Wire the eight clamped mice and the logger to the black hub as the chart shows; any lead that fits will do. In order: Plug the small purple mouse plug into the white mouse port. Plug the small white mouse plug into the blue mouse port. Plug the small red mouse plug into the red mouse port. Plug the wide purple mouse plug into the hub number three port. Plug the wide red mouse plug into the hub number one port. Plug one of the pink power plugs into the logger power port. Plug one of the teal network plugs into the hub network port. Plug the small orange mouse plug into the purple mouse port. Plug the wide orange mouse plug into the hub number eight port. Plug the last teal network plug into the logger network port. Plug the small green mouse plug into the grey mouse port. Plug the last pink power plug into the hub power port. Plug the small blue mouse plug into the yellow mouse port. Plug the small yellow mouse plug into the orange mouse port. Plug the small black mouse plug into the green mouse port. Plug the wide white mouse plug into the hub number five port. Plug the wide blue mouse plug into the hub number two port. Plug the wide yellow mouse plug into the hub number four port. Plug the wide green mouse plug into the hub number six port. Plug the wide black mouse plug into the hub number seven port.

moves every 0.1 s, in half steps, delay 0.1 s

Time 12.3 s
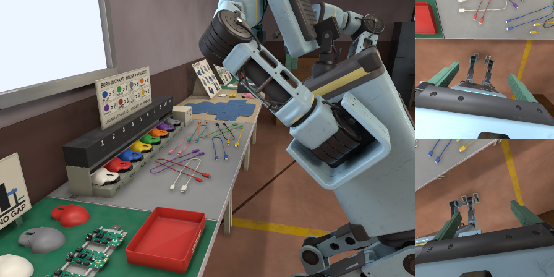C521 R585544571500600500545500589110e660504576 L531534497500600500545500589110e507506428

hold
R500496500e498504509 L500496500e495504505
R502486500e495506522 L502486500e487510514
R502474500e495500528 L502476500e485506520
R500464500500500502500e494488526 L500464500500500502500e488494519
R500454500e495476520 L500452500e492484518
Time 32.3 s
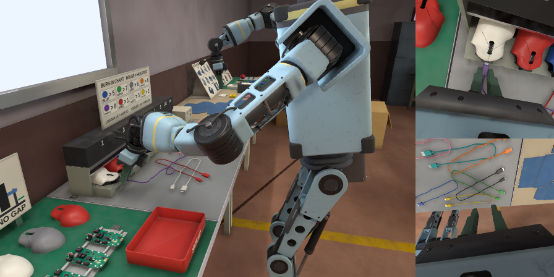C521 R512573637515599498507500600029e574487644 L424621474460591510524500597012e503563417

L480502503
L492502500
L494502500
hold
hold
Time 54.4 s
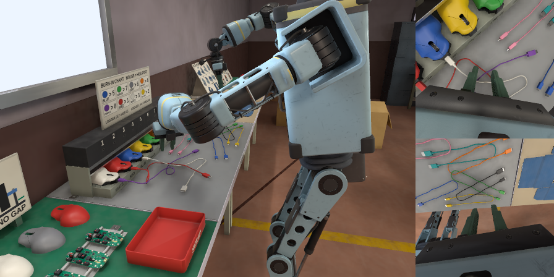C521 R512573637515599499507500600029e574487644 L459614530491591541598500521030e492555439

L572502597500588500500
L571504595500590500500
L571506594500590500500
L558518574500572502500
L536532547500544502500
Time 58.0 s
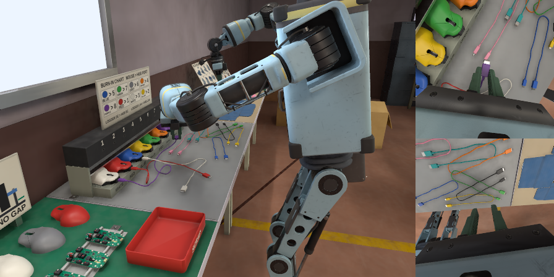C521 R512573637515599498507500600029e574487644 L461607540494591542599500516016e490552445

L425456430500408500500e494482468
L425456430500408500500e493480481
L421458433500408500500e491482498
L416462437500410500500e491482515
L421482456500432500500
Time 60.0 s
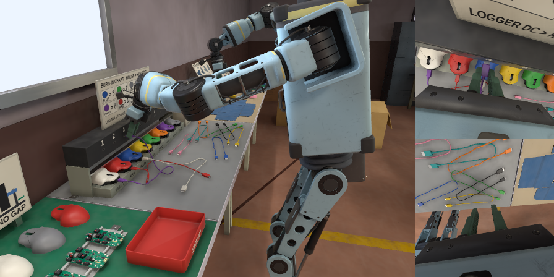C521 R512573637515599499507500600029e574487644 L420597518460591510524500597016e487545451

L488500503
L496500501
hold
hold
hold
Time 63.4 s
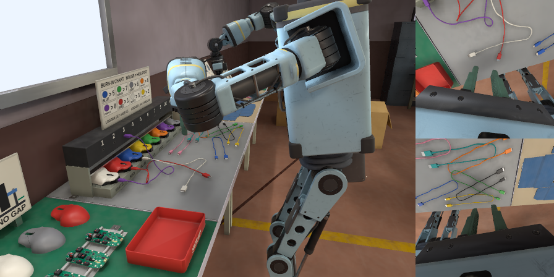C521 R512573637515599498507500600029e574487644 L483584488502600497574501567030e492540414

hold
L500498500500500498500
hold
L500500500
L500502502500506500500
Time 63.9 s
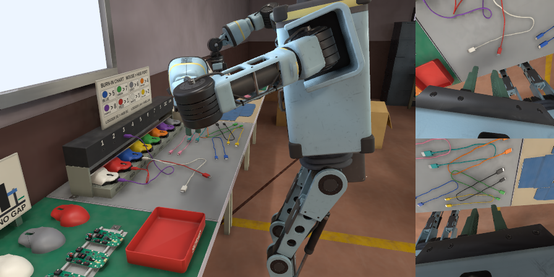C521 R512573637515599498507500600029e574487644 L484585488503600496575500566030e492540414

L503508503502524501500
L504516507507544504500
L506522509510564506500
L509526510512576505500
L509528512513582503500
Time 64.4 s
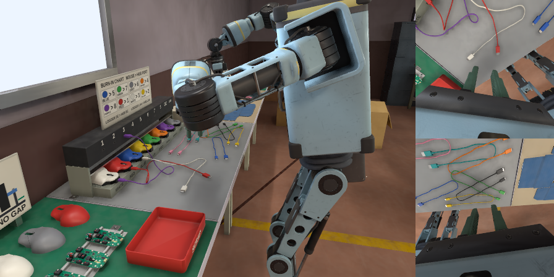C521 R512573637515599498507500600029e574487644 L485589489500600502596500527030e493541412

L510528514513584501500
L510526514514584499500
L509528512514582499500
L509530512514582497500
L509528512513584493500e497500505
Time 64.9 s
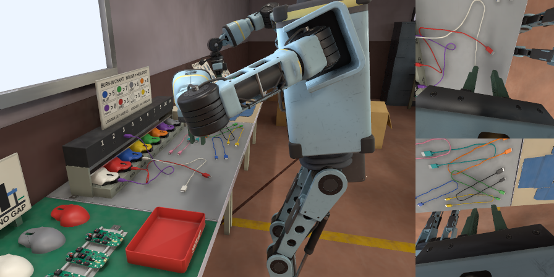C521 R512573637515599498507500600029e574487644 L488597493507599512588500452030e495543410

L509526512510584491500
L509528512510584491500
L510530514508584490500
L510528514505584488500
L509526512503584489500
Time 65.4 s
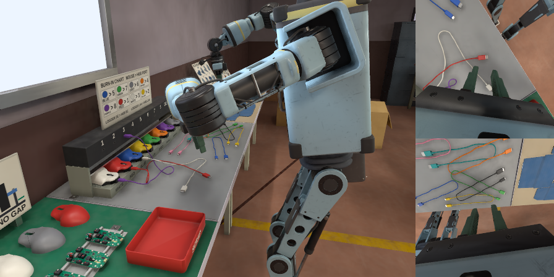C521 R512573637515599499507500600029e574487644 L490604496526596507529499404030e492545417

L509528512503584487500
L509528512501584487500
L509530512499582488500
L507532513495582489500e486502576
L507534513493574489500e491502572
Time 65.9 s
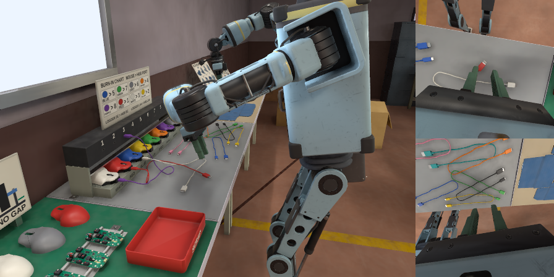C521 R512573637515599499507500600029e574487644 L493612499534592482454500411030e489547435

L504540507496550493500e499510552
L502542501500526498500
L502526500500510500500
hold
hold
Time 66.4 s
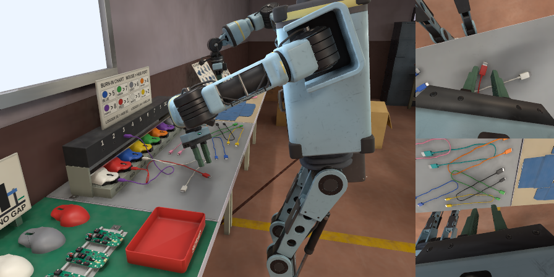C521 R512573637515599499507500600029e574487644 L494619500531591472433500426030e489549442

L500500500500500500500
hold
L500506500500502500500
L500524500500506500500
L500540500500510500500
L498546500500510500500
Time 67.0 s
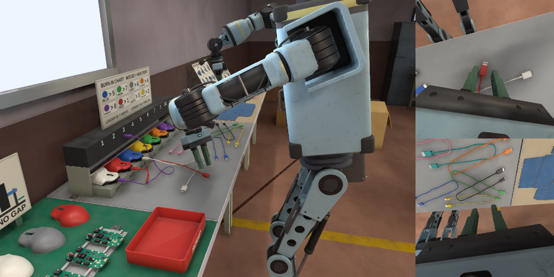C521 R512573637515599498507500600029e574487644 L494624500531591470430500428030e490551444

L498542500498508500500
L500532500
L500520500
L500510500
hold
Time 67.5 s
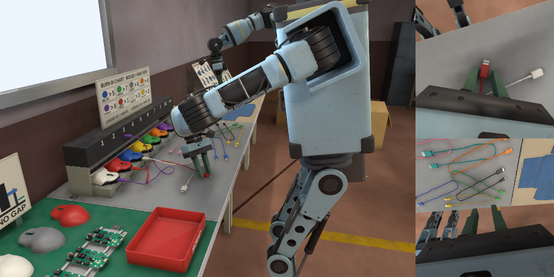C521 R512573637515599499507500600029e574487644 L493631501529590469428500431030e491554447

hold
hold
L500508500502500500470
hold
hold
hold
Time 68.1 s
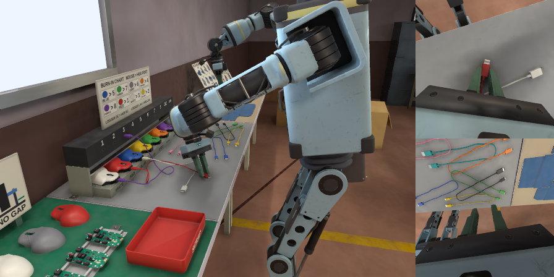C521 R512573637515599499507500600029e574487644 L493631500530590469428500431016e491554446

L507498502500500500500
L505470503
L494440500500488500500
L471428493500458500500
L455438485500428500500e491470447
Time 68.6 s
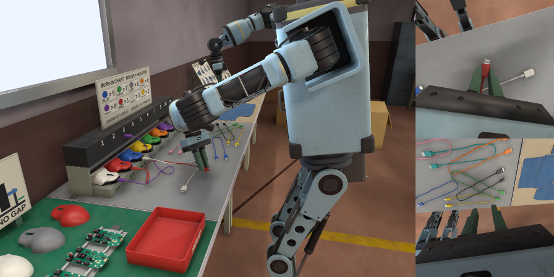C521 R512573637515599498507500600029e574487644 L491621500533591473438499422016e489550442

L444454481502414500500
L440468482502410500500
L442476482500408498500
L440474484500408500500
L440474484500410500500e512488441
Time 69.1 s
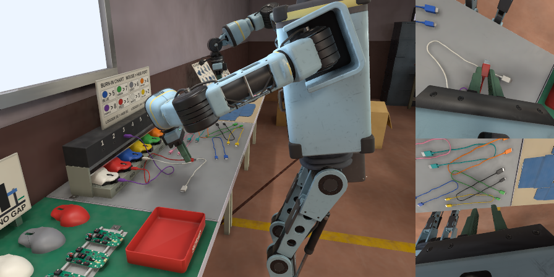C521 R512573637515599498507500600029e574487644 L475611496542591506516500401016e490547426

L442476482500410500500e514486441
L442474482500408500500e516488440
L442476482502410500500e519490444
L442476482502410500500
L440474482500408500500
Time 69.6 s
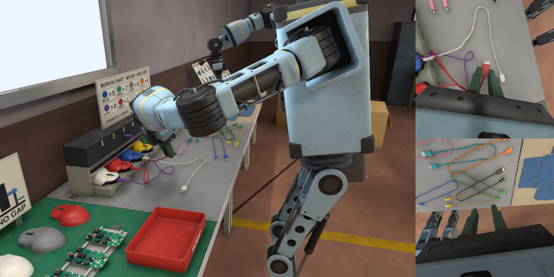C521 R512573637515599498507500600029e574487644 L459604491523590536584500446016e495544411

L442474484500408500500
L442474484500410500500
L442474484500408500500
L442476482500408500500e504484483
L442474484502408500500e499484494
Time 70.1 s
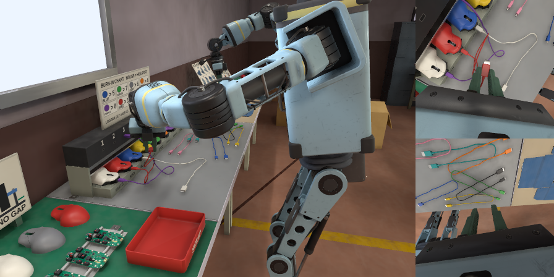C521 R512573637515599498507500600029e574487644 L444598486488591540596500528016e498541403

L442474482502408500500e493490506
L440474484500408500500e488494517
L440480484500410498500
L435484487500412500500
L432496490500424500500
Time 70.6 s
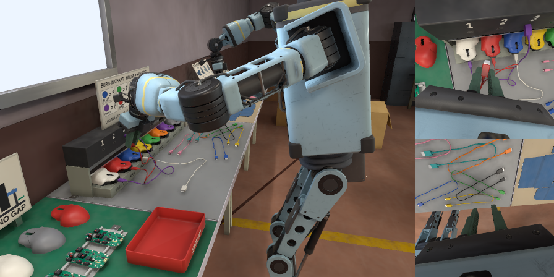C521 R512573637515599499507500600029e574487644 L427592482462591518544500590016e494539409

L436512502500454500500
L448520507
L473516507
L492506502500500502500
hold
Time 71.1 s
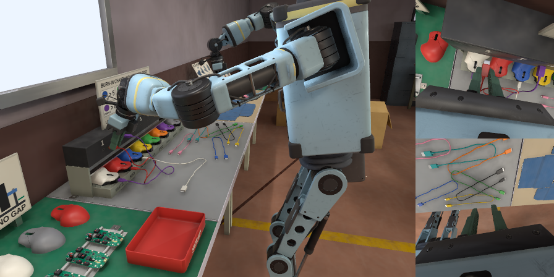C521 R512573637515599499507500600029e574487644 L417595483459590510525500597016e490541419

hold
L494508500
L485516500500498498500
L484512500
L484504504
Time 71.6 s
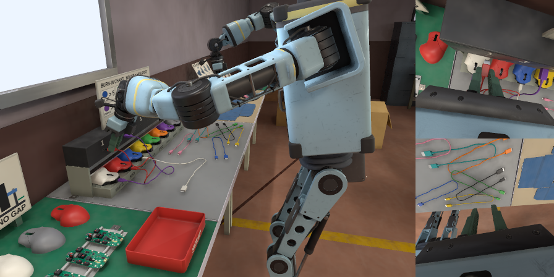C521 R512573637515599498507500600029e574487644 L414597483459591510524500597016e490542421

L484502504
L484506504
L479504505
L472500505
L480500503
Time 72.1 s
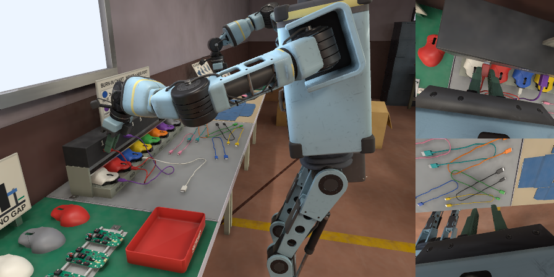C521 R512573637515599499507500600029e574487644 L411597484460591510524500597016e488542426

L492500500
L496500499
hold
hold
hold
R498500499498504500500
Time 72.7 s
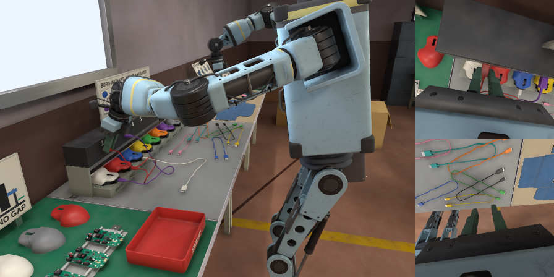C521 R512573637515599498507500600029e574487644 L410597484460591510524500597016e488542425

R497500497495510503500
R496500493492516508500e516500504
R495500489486522512500e520500505
R492498485483530513500e529500507
R489496482477538516500e535504510
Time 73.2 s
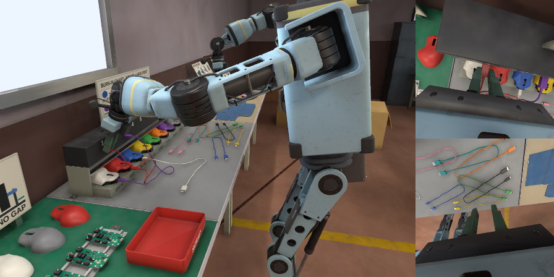C521 R511573635506599487524511596029e578487645 L410597484460591510524500597016e488542425

R484490479474544519500e542508512 L496500501500500502500
R478486479470550520500e545512514
R474484478464558519500e547516513
R468478481458564521500e550522512 Le502498501
R461470485452570520500e552528512 Le500500498
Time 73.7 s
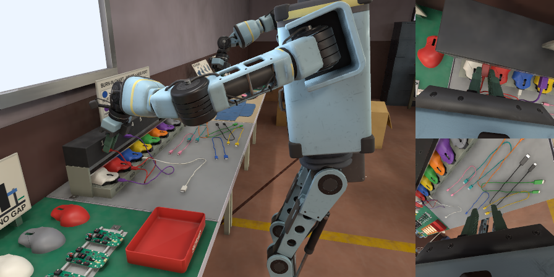C521 R505568629475589462561545566029e590490648 L410597484460591510523500597016e489541426

R456466488445574520500e552538510
R450458496438578518500e552542510 Le500498498
R448454505430580516500e549548508
R448458515423582513500e545556507 Le497498497
R449460525418582510500e541562506
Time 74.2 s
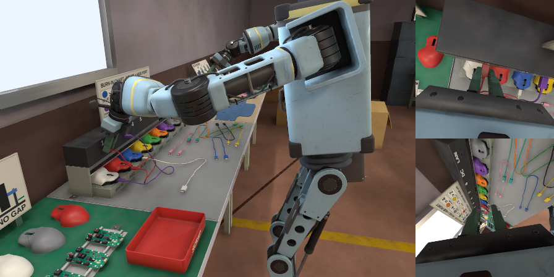C521 R494558629435559452571569488029e601499650 L410597484459591510523500597016e489541426

R454474530410580504500e529572507
R455478534403578502500e525574500
R458500531398574497500e512580499
R461518524395568491500e501582496
R463536509391562484500
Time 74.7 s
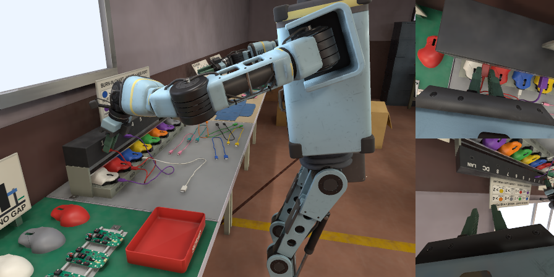C521 R482555638405524480523506403029e608521650 L410597484459591510523500597016e488541425

R462548489389558478500
R465566466392552472500
R467576442397546466500
R472582420401540461500e446564483
R480582406410534455500e438550483
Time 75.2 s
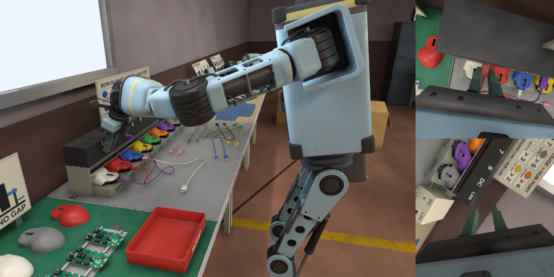C521 R473573627408540494470423444029e598541647 L410597484459591510523500597016e488541425

R487574398421530450500e434542482
R497574391432526445500e429540481
R502556394446522448500e429528479
R511550396456520447500e430522476
R517538405464518447500e430516476
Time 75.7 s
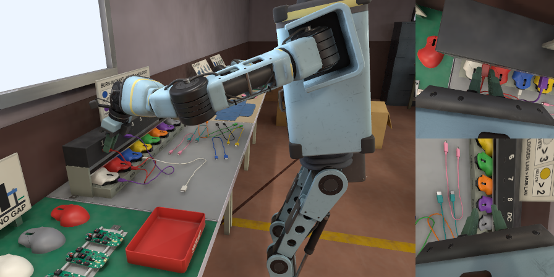C521 R473590599433572481427432504029e579550642 L410597484460591510524500597016e488541425

R524530414473514449500e432510476
R526524421481512451500e436506475
R526514432487512456500e438502474
R529510441492510459500e444498475
R530506449497508462500e449496478
